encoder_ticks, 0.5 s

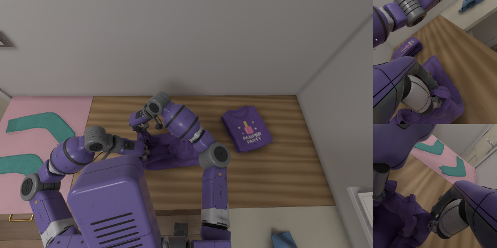R joints 121 11 -66 69 97 -81 -35, 568 75 127, 0 -3 -100, -2 100 -3, 2, tips 17 41 122, 21 58 125, 4 58 125, -13 53 121. L joints 105 47 -51 118 102 -80 -19, 434 72 127, 0 -4 -100, -6 100 -4, 2, tips 16 -41 122, 21 -59 125, 4 -57 124, -13 -53 122. Torso joints 282. Base. Camera 199 -102 903, 46 -3 -89, -1 -100 3
3422,2178,1295,2831,3154,1130,1652,2,17,41,122,21,58,125,4,58,125,-13,53,121,3242,2586,1469,3392,3205,1135,1837,2,16,-41,122,21,-59,125,4,-57,124,-13,-53,122,282,0,0,2048

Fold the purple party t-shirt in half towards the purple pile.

3433,2267,1343,2862,3198,1070,1618,0,17,55,117,20,47,121,4,53,123,-13,54,121,3346,2442,1413,3342,3154,1118,1969,0,17,-55,117,21,-49,121,4,-54,123,-13,-54,122,283,0,0,2048
